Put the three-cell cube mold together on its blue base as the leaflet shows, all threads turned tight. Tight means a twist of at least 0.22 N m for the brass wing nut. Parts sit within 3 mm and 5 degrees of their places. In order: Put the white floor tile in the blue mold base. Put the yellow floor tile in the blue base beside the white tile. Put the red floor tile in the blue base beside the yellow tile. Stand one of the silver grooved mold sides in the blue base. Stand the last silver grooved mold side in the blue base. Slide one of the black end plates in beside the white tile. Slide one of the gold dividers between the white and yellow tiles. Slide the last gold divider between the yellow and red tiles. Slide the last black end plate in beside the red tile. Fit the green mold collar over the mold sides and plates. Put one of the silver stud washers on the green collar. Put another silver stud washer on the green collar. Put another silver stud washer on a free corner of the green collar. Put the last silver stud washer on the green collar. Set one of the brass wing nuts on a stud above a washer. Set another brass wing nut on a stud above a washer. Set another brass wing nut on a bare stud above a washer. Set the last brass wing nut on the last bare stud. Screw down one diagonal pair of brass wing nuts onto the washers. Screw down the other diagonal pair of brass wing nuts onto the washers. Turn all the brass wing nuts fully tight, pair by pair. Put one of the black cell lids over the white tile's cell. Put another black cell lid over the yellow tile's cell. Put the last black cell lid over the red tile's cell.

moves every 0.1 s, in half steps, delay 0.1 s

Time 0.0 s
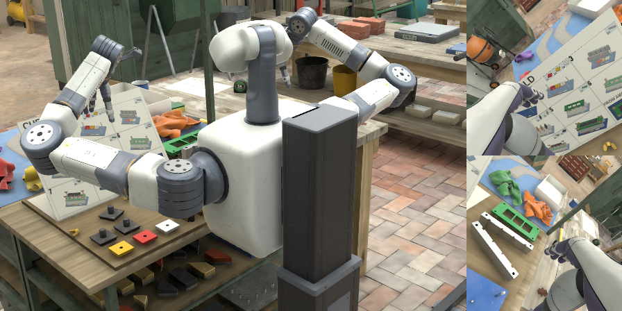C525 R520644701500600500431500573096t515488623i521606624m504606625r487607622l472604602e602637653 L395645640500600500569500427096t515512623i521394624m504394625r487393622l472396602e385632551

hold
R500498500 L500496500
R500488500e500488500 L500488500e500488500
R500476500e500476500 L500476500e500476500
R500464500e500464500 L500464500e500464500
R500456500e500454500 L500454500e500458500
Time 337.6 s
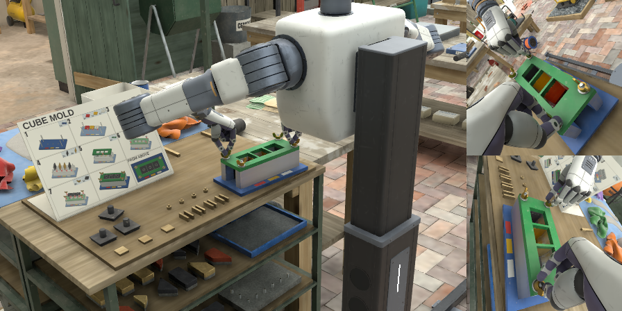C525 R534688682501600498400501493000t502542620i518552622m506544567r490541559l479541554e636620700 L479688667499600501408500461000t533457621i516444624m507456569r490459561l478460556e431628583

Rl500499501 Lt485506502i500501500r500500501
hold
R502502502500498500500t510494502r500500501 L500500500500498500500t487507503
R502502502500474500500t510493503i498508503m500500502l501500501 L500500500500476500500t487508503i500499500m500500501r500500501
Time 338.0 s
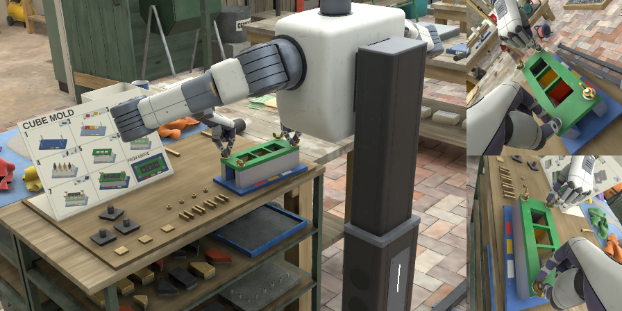C525 R534688682501600499400501493000t502541621i518553622m506544569r490541561l478540555e636620700 L479688666500600501413500451000t530457621i516443625m506456571r490460563l479460557e430628581

R502500502500446500500t509491503i498510503m500499503r500500502l501500502 L500500498500450500500t487511503i499495500m500500502r500500502l500500501
R502492502500430502500t509489504i498512503m500499504r500500502l500499504 L500490500500432500500t487513502i499493500m500500502r500500502l500500502e494510459
R500470502498426502500t509488504i498510502m500499503r500500502 L498468500502430498500t488513502i499492500m500500502r500500502e496512459
R500458500498436502500t511487503i498508501m500500502r500500502l500500502 L496456502502438498500t488514502i499494501
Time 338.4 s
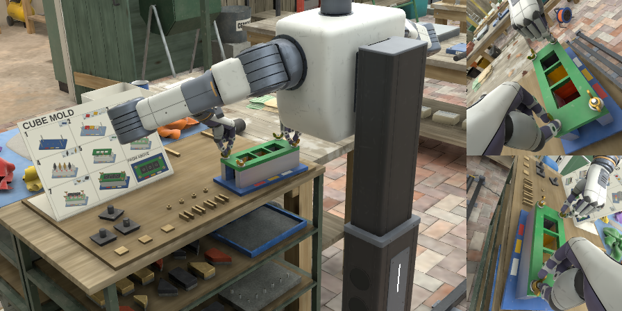C525 R534688682501600499407501464000t507538621i517560625m506543572r490541563l479539557e634619703 L480688666499600500430500428000t525461623i516439625m506456573r490460565l479460558e429628576

R500468498498462502500t509490502i499503500 L494468501502464500500t489511501l500501501
Rt502498500i499501500m500501501 L500488502t496503500i500499500
R500498500500498500500t499502500i500499500r500499501 Lt501499500i500501500
Rt498503500 Lt502497500
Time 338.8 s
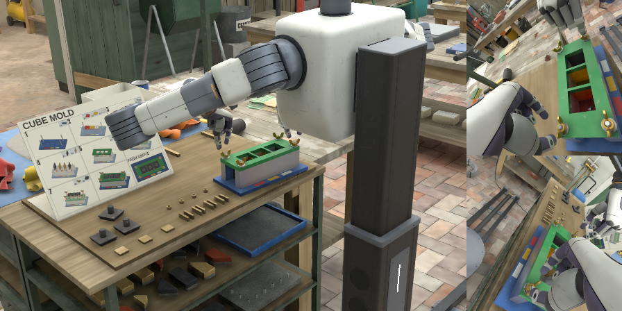C525 R534682682500600498422499438014t517526625i515566626m506543574r490541565l478539559e631618705 L479682666500600501453501412015t512475624i515434626m506456574r490460566l479461560e429629572

Rr500499501 Lt502498500
hold
R495500506500498500500 L505500492500496500500
R486500521500496500500 L517500478500490500500
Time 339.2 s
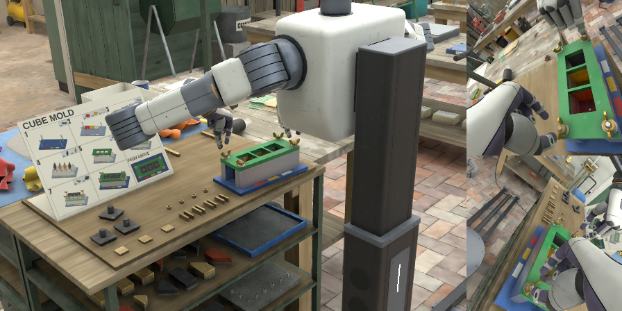C525 R534682682500600499422499438011t516528625i515566626m506544574r490540566l478539559e631618705 L479682666500600501453501412012t515472624i515435626m506456574r490460566l478461560e429629572

R473502541502494500500 L533502459498480500500
R459502562502490500500e454514519 L549502437498468500500
R452500567502488500500 L556500430498462500500
R457500558502490500500 L547500439498466498500
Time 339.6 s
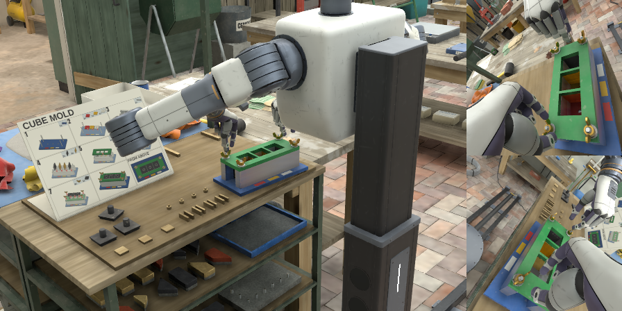C525 R529682689500600499424500434011t516529625i515566626m506544574r490540566l478539559e625620707 L485682659500600500465500406012t515472624i515435626m506456574r490460566l478461560e430633568

R469500541502492500500 L533500459500476498500
L516500480500488500500
hold
R502500500
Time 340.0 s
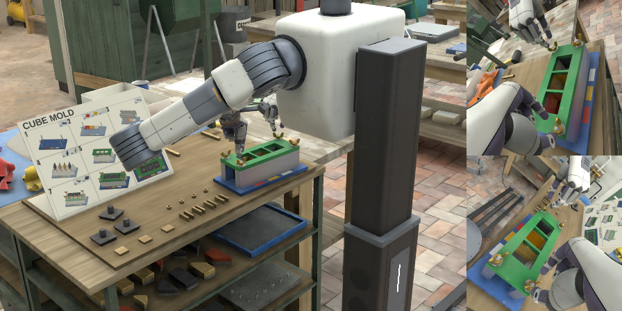C525 R523682698500600500428500430011t516529625i515566626m506544574r490540566l478539559e618623709 L492682650500600501482501402012t515472624i515435626m506456574r490460566l478461560e433638563

L500500500
Ri500499500 Lt500499500
R500512500500502500500 L500510500
R502524502498504500500 L502524500
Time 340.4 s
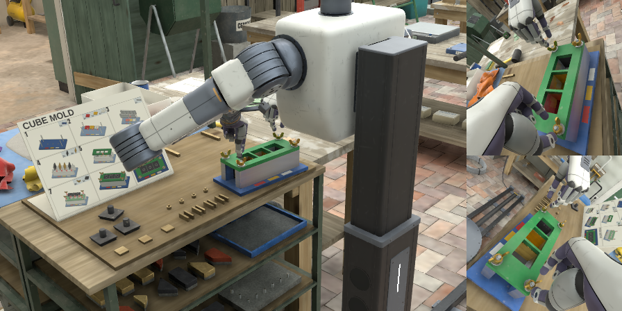C525 R523682698500600500428500430011t516528625i515565626m506544574r490540566l478539559e618623709 L492682650500600500482500402011t515472624i515435626m506456574r490460566l478461560e433638563

R504532500498504500500 L502534500498502500500
R502532500 L500534500
R500524500 L500524500
L500512500
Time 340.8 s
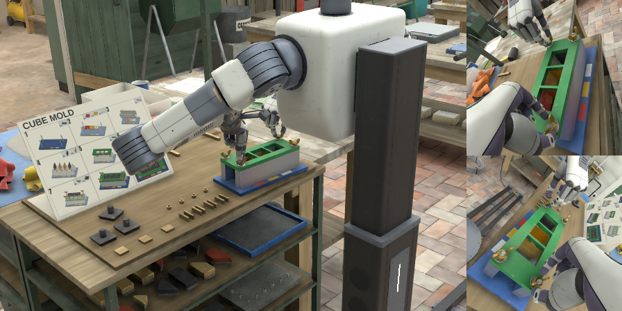C525 R523688698500600499427500432011t516528625i515565626m506544574r490540566l478539559e618624708 L493688650500600499481499402011t515471624i515435626m506456574r490460566l478461560e434640562

hold
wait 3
L500498500
hold
hold
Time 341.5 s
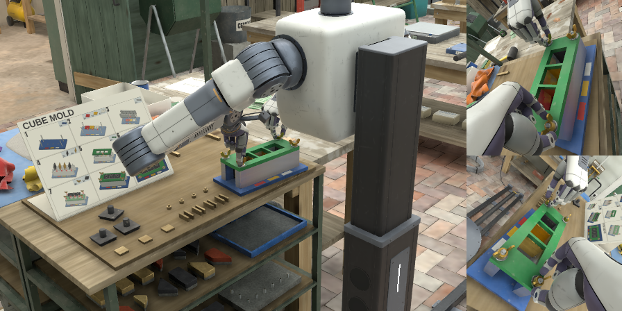C525 R523689699500600500427500432011t516528625i515565626m506544574r490540566l478539559e618625708 L493689650500600499481499402011t515471624i515435626m506456574r490460566l478461560e434641562

hold
R500500500500540500500t500505499i501496499 L500500500500538500500i500502500
R500502500502576500500t501516495i502485495m500500498r500500498l501500499 L500500500500576500500t501490498i502512497m500500499r500500499l500499499
R502500498500584500500t500507498i501493498m500500499r500500499l501500500 L498498502502584500500t500496500i500505500m500500501r500501500
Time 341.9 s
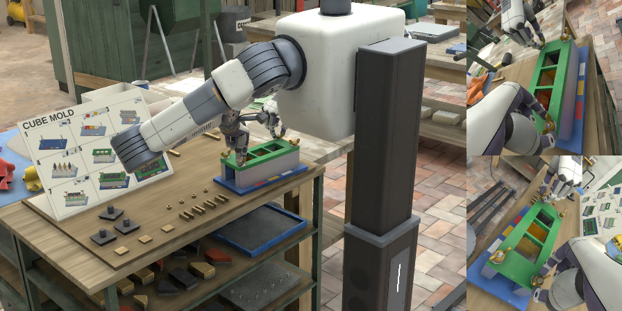C525 R523689699501600500417500445007t516531624i516563625m506544574r490540566l478539559e619625708 L493689650500600499466499406010t515471624i515436626m506456574r490460566l478461560e433639562

R502498498500574502500t502516494i503483494m500500498r500500498l500500498 L500498500500574498500t501490497i502512496m500500499r500500499
R500498500500568502500t506528488i505472487m500500497r500500497l500500497 L502500500500568498500t501478492i505525490m500500497r500500497l501500497
R500498502500566500500t508533484i505467483 L504500498500564498500t499472488i506532486
R502498504500550500500t510528488i504470485m500500497r500500497l501501498 L509500495498552498500t495475490i503530487m500500497r500500497l501499497
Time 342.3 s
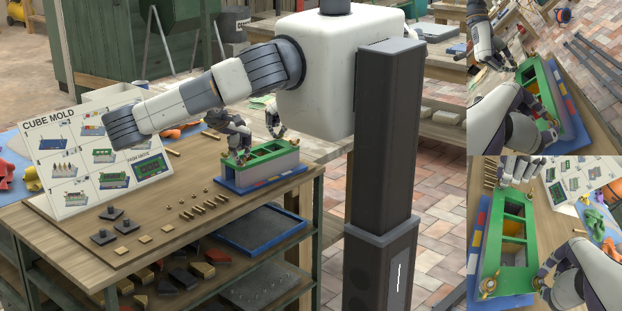C525 R523689698500600499400500492000t508540621i518557624m507544571r490540563l479539557e627623705 L491689651499600501425500434004t526466623i520437626m506456572r490460564l479460558e428628568

R504500500502480500500i503477487m500500497r500500497l501501498 L503498494500482500500t491478491m500500497r500500497l501499498
Rm500500497l501501498 L500498498500464502500t491483493i504523489m500500497l500500498
Rm500500497r500501497l500500498 L498500498m500500497r500500497l500500498
R504502502500498500500
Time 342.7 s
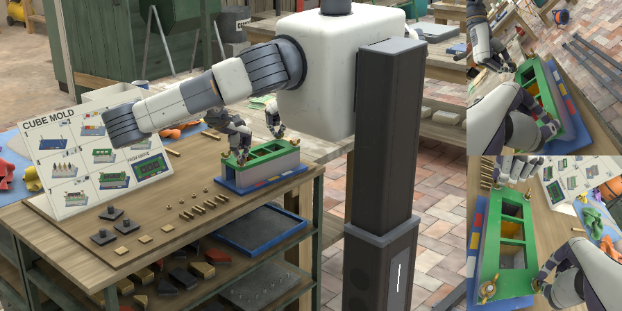C525 R523689698500600500401500488000t508541622i518553623m507544567r490540560l479540554e627623705 L492688650499600501427500432000t525459622i517446624m506456568r490460561l479460555e428627569

Rt510525487m500500497r500501498l500500498 Lm500500497r500499497l500499498
R504502502500512500500t509518492i502483492m500500497r500501498l500501498 L498500500500512500500t492490496i502513494m500500497l500499498
R502502502500536498500t508510496i500491496r500501498l500501498 L498500500500536500500t491498499i501505498m500500497r500499497l500499498
R502502502500556498500t508503499i499498499m500501498 L498500500498556500500t490507502i499497501m500500497l500499498
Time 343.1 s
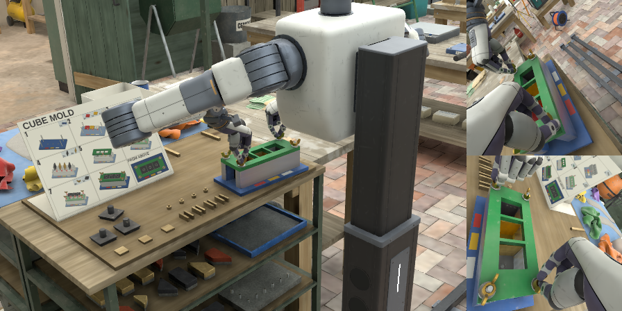C525 R523689698499600499400499493000t508541621i518553623m507544564r490541557l478541552e627623705 L492688651499600501424500435000t525458622i516446624m506456565r490459557l478459552e427627569

R502502504500566498500t509499501i499501500r499501499l500501499 L500500500498566500500t489510503i499495502m500499500r499498500l501500500
R504502504500568500500t511497502i499504501 L500500498498566500500i499495501m500500504r499500504l501501503
R503502506502570500500t512495503i498506502m500500501r500501501l500500501 L502502496498568502500t486510503m500501507r500501506l501502505
R502500500500482500500t513494503m500499503r500500502l501499502 L502500498500484500500
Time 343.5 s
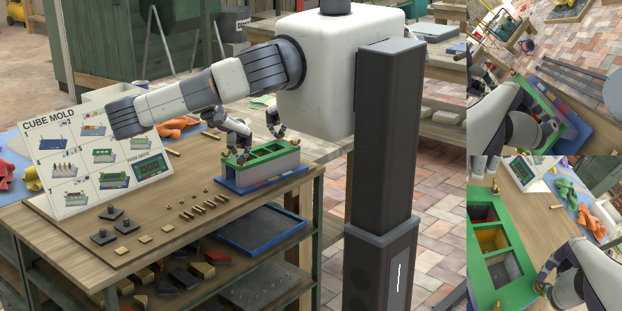C525 R522689697499600498406500535000t501542620i519551622m507545562r490542556l478542551e627628703 L491688651499600502404500472000t532455620i516444624m506456566r490459559l479459553e428625576

Ri497508503m500499504r500499503l501499503 Lt482512505i500497501m500500505r500500504l500501504
hold
Rm500500502r500499502 Li500498501r500500502
Li499496501m500500501
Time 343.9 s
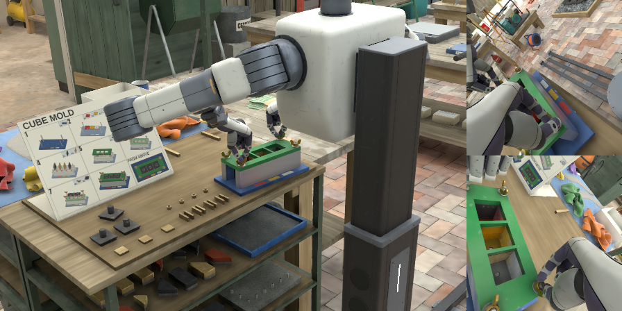C525 R523689697500600499402501521000t502540620i518551622m507544566r490542559l479541554e627626703 L491688651499600502409500459000t530456621i516444624m506456572r490459564l479461558e428625575

R500500502500512500500t513494503i498509502m500500502r500500501l500499501
R500500502500534500500r500500502l500499502
R500500502500556500500t513493504i498510503m500500502 Li499498501r500500501
R500500502502566502500m500500502r500500502l501500502
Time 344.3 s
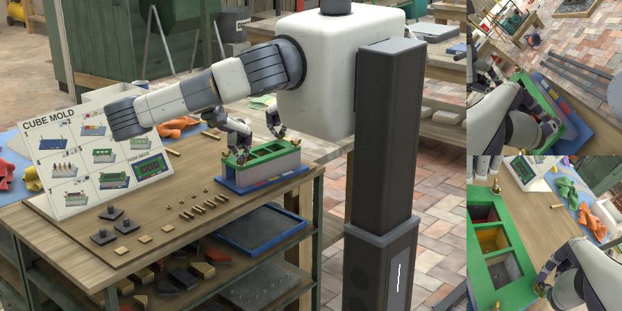C525 R523689697501600498406501534000t501540620i518550621m507544568r490541561l478540555e627628703 L491688651499600502409500459000t530456621i516445624m506456573r490459564l479461558e428625575

R500500500500482500500t515493504i497510503 L500500500500500500500i499496501
hold
hold
Rl500500499
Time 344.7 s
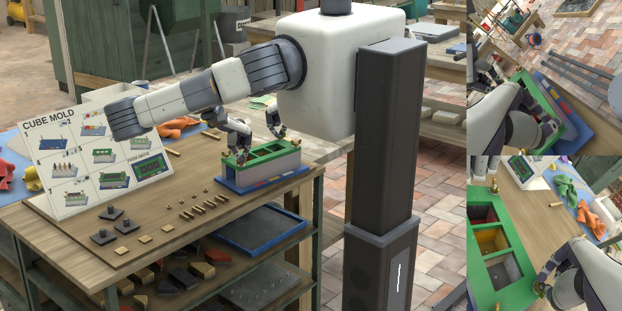C525 R523689697502600498405502531000t501539621i518550621m507544570r490541562l479540557e626629703 L491688652499600502409500458000t530457622i516445624m506456573r490459565l479461558e428625574

R500502502500502502500
R500502502500490502500t510495503 L500500500500490500500t487510503
R502502500498458502500t510493503i498512504m500500501r500499501l500500501 L500500500500458500500t487512503i499494501m500500501l500500501
R502494502498434502500t510491503i498514504m500500502r500500502l500500502 L500492500500432500500t487514503i499491501r500500501
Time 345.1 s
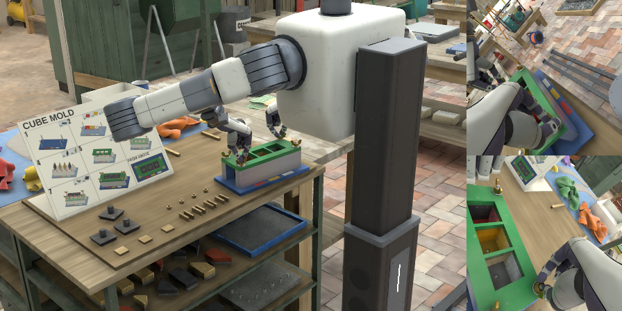C525 R523689697502600499403502526000t501539621i518550621m507544570r490541562l479540556e627628703 L491688651499600501412500453000t529457622i516445624m506456573r490459565l479461558e428626574

R500472502498428504500t510490503i498514504r500500502 L500470500502424498500t488514502i499489501m500500501
R498456500498438504500t511490503i498511502m500500502r500500502l500500502 L500454502502436498500t489515503i498489502m500500501
R500464498498462504500t510491502i498507501m500500502 L498464502502462498500t489512502i499494501
R500486498t505497501i499502500r500499501 Lt496503500i500499500
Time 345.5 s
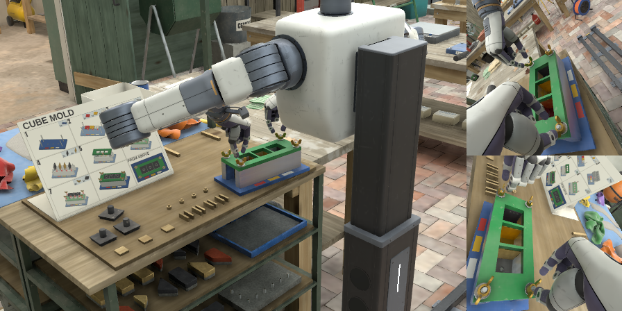C525 R523683697501600499402501482010t513529624i515565626m507544573r490541565l478540558e626621706 L491682652499600502442501418011t516472625i515435625m507456574r490460566l478461559e427627567

Rt501500500i500499500 L500500500500498500500t500499500
Rt498501500r500500501l501499501
Lt502501500i500497500
R513494508500502500500t499501500 L491498495500498500500t501503500i500496500
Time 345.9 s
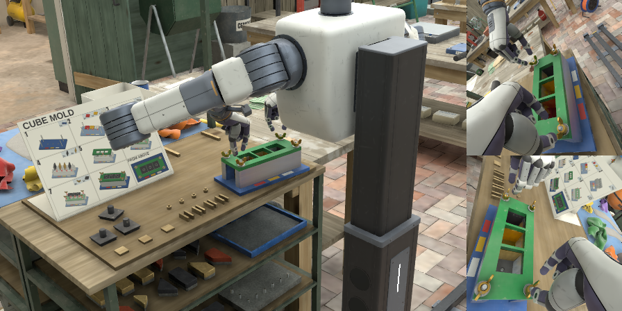C525 R523682697501600498402500479012t515528625i515566626m507544574r490540566l479539559e626620706 L491681652499600502444501417012t514472625i515435625m507456574r490459566l478461559e427627566

R532488518502506500500 L475494489498496500500
R563476535502514500500 L442500478498490500500
R589464548502520500500 L411512466500484500500
R608456558502522500500 L388524455500480500500
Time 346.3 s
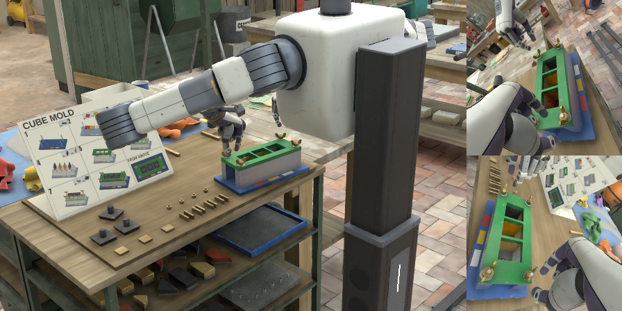C525 R531679702501600499401500486011t515529625i515566626m507544574r490540566l479539560e632616704 L484681649499600501448501414017t515475625i516431625m507456574r490459566l478461559e426625562

R612456559502524500500 L382526453500480500500
R612456563500524500500 L377528452498478500500
R608458562500524500500 L378528454498478500500
R589470552500518500500 L378528454498478500500e505466436
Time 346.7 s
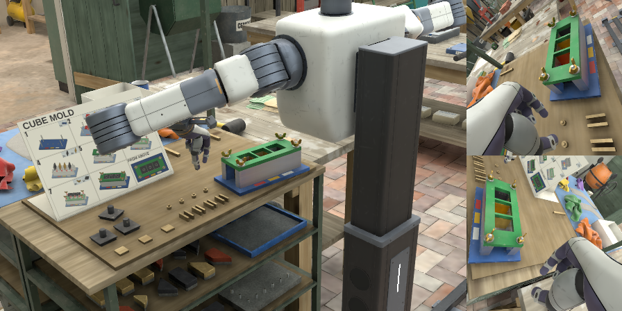C525 R553670714500600500400500502011t515529625i515566626m507544574r490540566l479539560e649596694 L460686639499600501461500408017t515475625i516431625m507456574r490459566l478461559e426620543

R563488535502512500500 L378528454500478500500
R532500520500508500500 L378528454500478500500
R513502509 L376528454500478500500
L376526454498478500500
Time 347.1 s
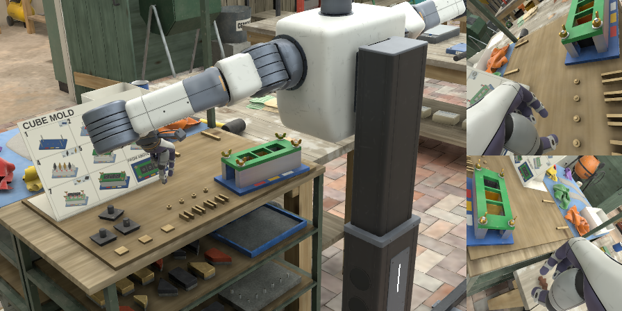C525 R565667720499600500401499511011t515529625i515566626m507544574r490540566l479539560e655585687 L436692630500600500476500403017t515475625i516431625m507456574r490459566l478461559e427614532

L378528454498478500500
L380528455500480502500
L384526455500480502500
L403522463500482500500
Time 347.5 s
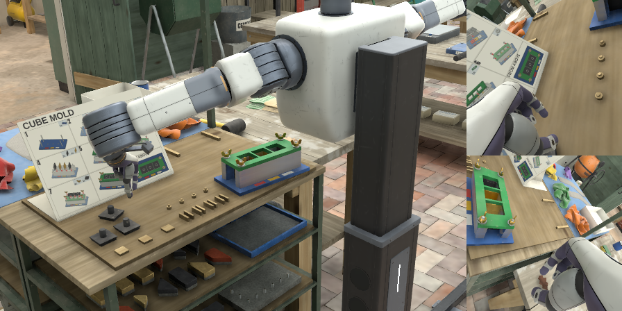C525 R565667720500600500401500511011t515529625i515566626m507544574r490540566l479539560e655585687 L411697621500600500490500400017t515475625i516431625m507456574r490459566l478461559e429614527

L429516472500486500500
L459510485
L485504494
L498500500
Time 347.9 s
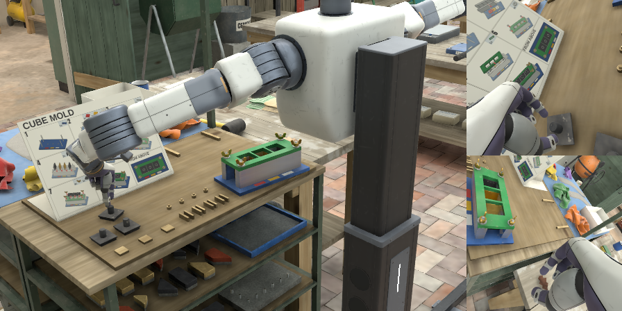C525 R565667720500600500401500511011t515529625i515566626m507544574r490540566l479539560e655585687 L399700616500600500498500400017t515476625i516431625m507456574r490459566l478461559e429615527

hold
hold
L500516504e497500510
L499530506498498500500
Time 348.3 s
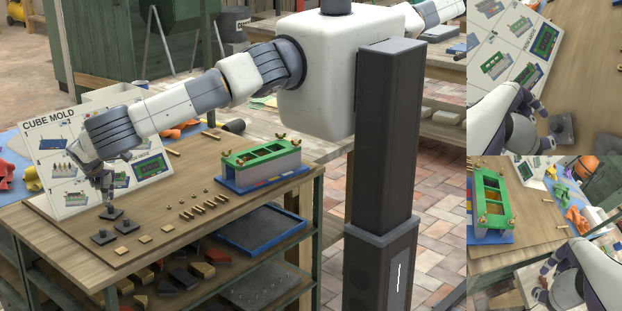C525 R565667720500600500401500511011t515529625i515566626m507544574r490540566l479539560e655585687 L398700616500600500498500400017t515476625i516431625m507456574r490459566l478461559e429615528

L501538506
R500502500 L502536504
L500524500
L500510500
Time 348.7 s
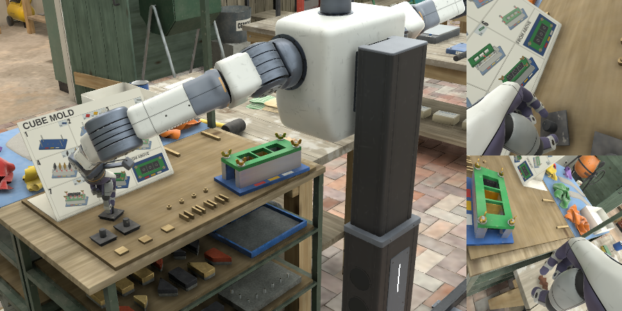C525 R565668720500600500401500511011t515529625i515566626m507544574r490540566l479539560e655585687 L399707617500600499499499400017t515476625i516431625m507456574r490459566l478461559e429618531

hold
hold
Lt500493500i500504500
hold
Lt500493499
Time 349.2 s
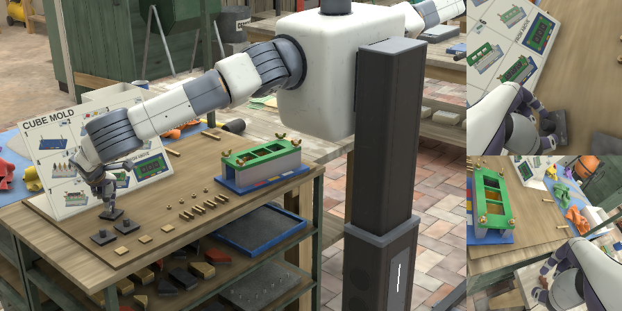C525 R565668720500600500401500511011t515529625i515566626m507544574r490540566l479539560e655585687 L399708617500600499499499400015t515474625i516432625m507456574r490459566l478461559e429619531

Lt500494499i500504500
Lt500495500i500504500
Li500504500
Lt500500499i500502499
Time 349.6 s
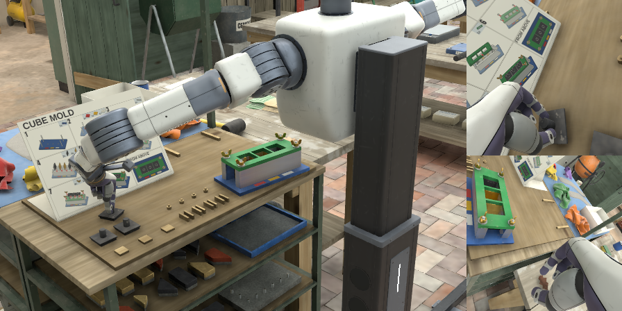C525 R565668720500600500401500511011t515529625i515566626m507544574r490540566l479539560e655585687 L399708617500600499499499400006t515467625i516436626m507456574r490459566l478461559e429619531

Lt500495498i500506498m500500498r500500498l501500499
Lt501491497i501509497m500500497r500500497l501500497
Lm500500497
Lt501491497m500500497r500500497l501500497
Li501508498m500500497r500500497
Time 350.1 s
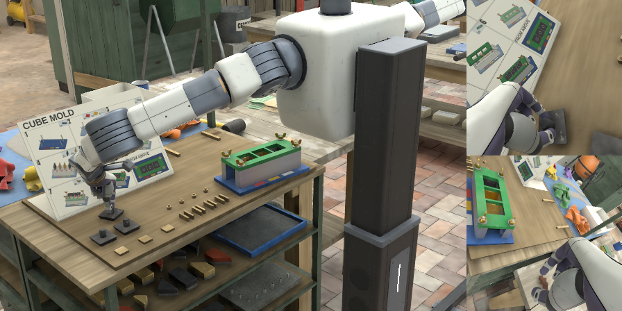C525 R565668720500600500401500511011t515529625i515566626m507544574r490540566l479539560e655585687 L399708617500600499499499400004t515466624i515438625m507456571r490460563l479461556e429619531

L500488500m500500497l500500498
L500464500m500500497r500500497l500500498
L509432505502502500500
L528404515502504500500m500500497r500499497l500499498
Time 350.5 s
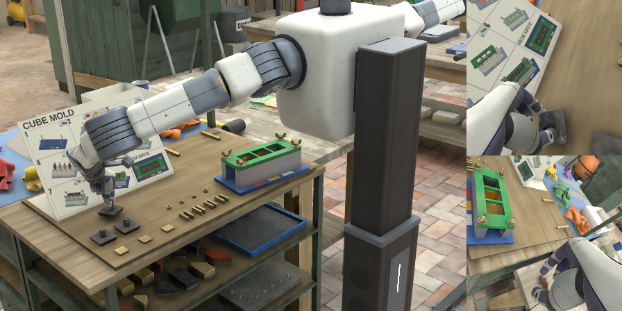C525 R565668720500600500401500511011t515529625i515566626m507544574r490540566l479539560e655585687 L398704617500600499499499400004t515466624i515437625m507456568r491460560l479460554e429617530

L555404528500508500500
L585426546498510500500t500492498m500500497
L608454558498514500500m500500497r499499499l500499499
L618472563500516500500e489500527
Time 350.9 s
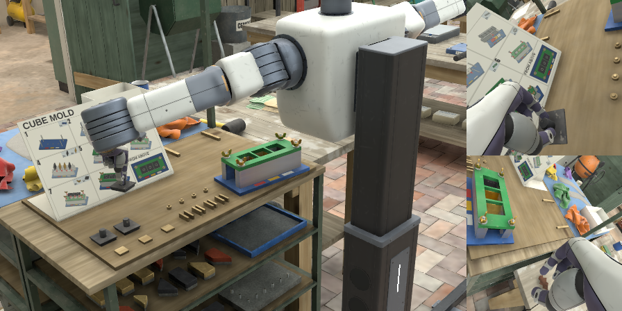C525 R565667720500600500401500511011t515529625i515566626m507544574r490540566l479539560e655585687 L411687624499600499493499400004t515466624i515437625m507456564r491459557l479459552e428610526

L618482563500516498500e485504541
L622486564500516498500m500499500r500499499l500499499
L622484566500514498500
L623484566500514500500
